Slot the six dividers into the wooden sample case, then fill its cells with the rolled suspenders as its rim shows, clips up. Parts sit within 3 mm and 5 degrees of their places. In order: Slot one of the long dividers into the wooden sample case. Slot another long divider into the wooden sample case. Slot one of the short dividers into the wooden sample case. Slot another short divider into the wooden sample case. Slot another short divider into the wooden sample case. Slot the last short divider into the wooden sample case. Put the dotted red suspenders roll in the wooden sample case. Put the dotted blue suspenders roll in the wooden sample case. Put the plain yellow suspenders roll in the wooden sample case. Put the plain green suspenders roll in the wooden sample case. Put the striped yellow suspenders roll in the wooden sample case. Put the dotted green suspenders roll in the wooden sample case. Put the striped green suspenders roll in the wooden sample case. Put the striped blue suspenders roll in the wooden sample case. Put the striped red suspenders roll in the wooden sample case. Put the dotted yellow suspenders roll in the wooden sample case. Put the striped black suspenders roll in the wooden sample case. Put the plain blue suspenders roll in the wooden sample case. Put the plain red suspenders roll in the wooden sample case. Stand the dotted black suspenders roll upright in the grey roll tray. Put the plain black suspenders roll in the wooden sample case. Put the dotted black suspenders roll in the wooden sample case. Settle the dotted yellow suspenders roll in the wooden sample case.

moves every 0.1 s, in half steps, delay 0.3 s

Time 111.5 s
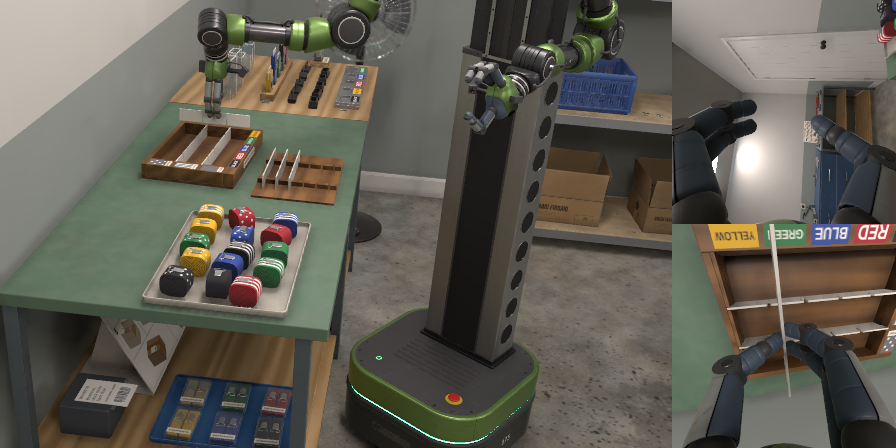C527 R439694780498599484488484402000t500492644i512507646m488507646e525630783 L583631648430484430497598480056t500537635i512465635m488464636e677621757

hold
hold
hold
hold
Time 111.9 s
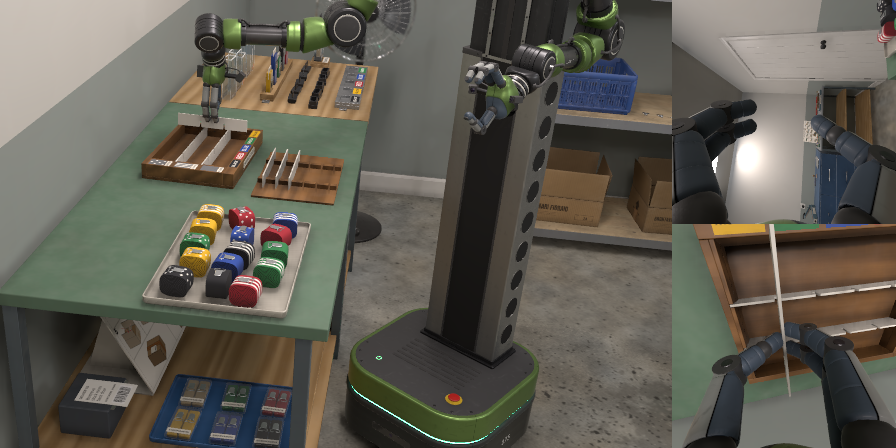C527 R438697782498599485486485402000t500492644i512507646m488507646e522629784 L583631648430484430497598480056t500537635i512465635m488464636e677621757

hold
R504498499
hold
hold
R504496499
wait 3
R502506499506500507500
R504514499510502512500
R504518499
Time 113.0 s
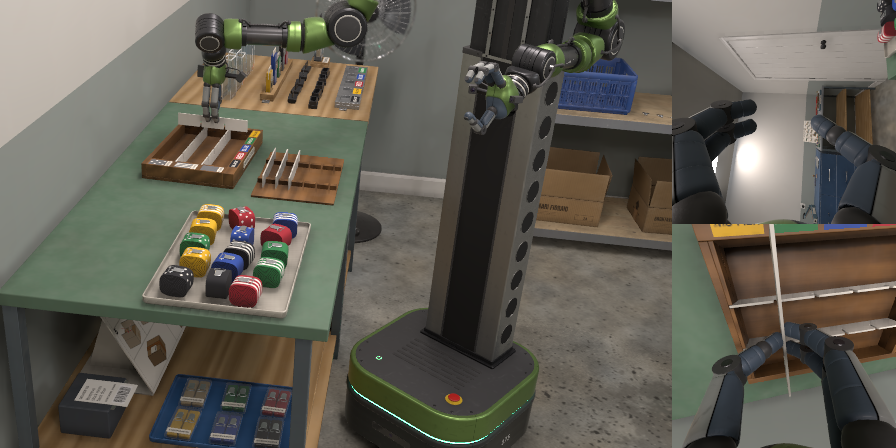C527 R439697782498599485486485402000t500492644i512507646m488507646e523630784 L583631648430484430497598480056t500537635i512465635m488464636e677621757

R504518499504500507500
R506514500
R508510500
R508508500
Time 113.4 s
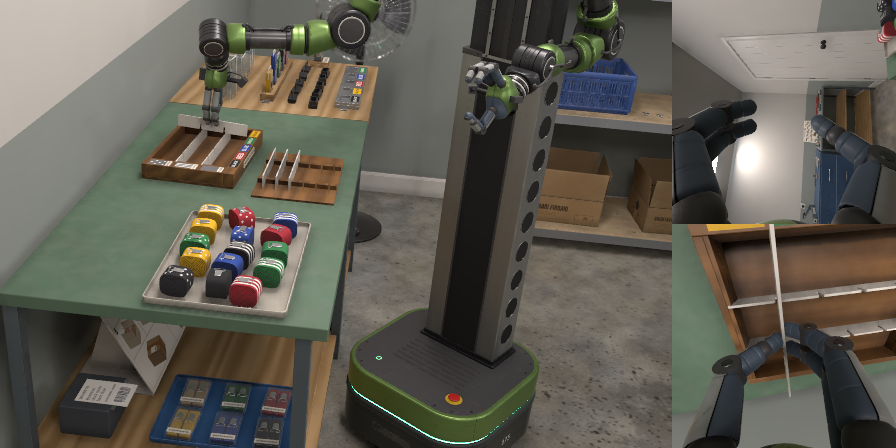C527 R439699782493599489486488402000t500492644i512507646m488507646e525630783 L583631648430484430497598480056t500537635i512465635m488464636e677621757

R506510500499500498500
R500510500498500494500
R496508501499500490500
R498506501499500490500
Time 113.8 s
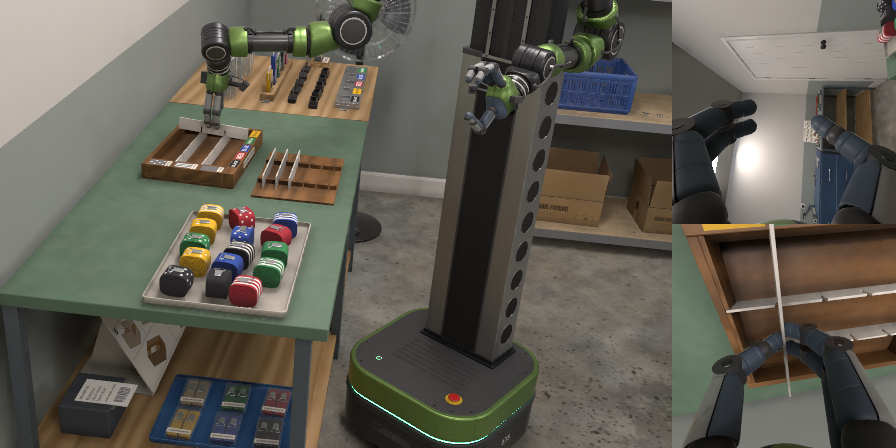C527 R439701782492599489487488402000t500492644i512506646m488507646e526631783 L583631648430484430497598480056t500537635i512465635m488464636e677621757

hold
hold
hold
R502498501
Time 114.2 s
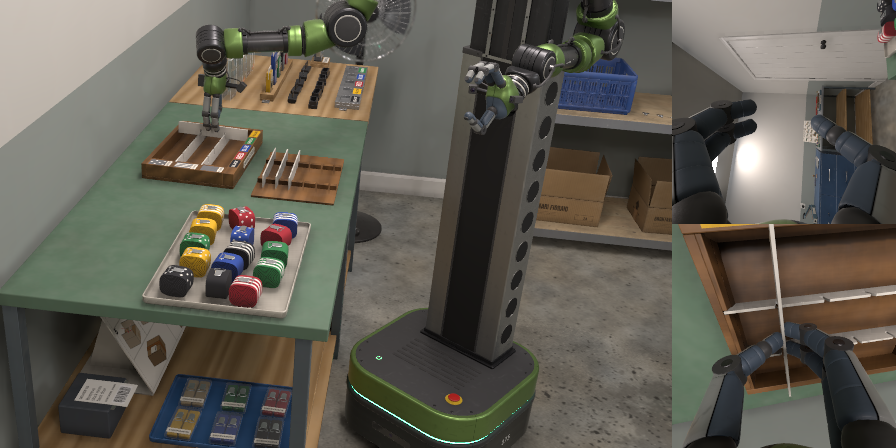C527 R439703782497599489486488402000t500492644i512506646m488507646e522629783 L583631648430484430497598480056t500537635i512465635m488464636e677621757

hold
hold
hold
hold
